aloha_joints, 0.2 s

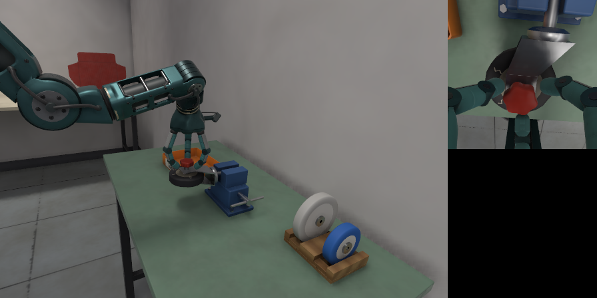R joints 2 29 77 36 -88 119, 567 50 148, -1 0 -100, -44 -90 1, 47, tips 0 -32 152, 27 16 152, -27 16 152. Torso joints 826. Base. Camera 291 -561 446, 51 78 -36, 85 -52 6
[0.027, 0.508, 1.345, 0.620, -1.532, 2.083, 0.31, 0.000, -0.032, 0.152, 0.027, 0.016, 0.152, -0.027, 0.016, 0.152, 0.826, 0.000, 0.000, 0.000]

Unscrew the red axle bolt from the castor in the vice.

[-0.024, 0.417, 1.500, 0.378, -1.326, 2.560, 0.25, 0.000, -0.028, 0.152, 0.023, 0.014, 0.152, -0.023, 0.014, 0.152, 0.826, 0.000, 0.000, 0.000]
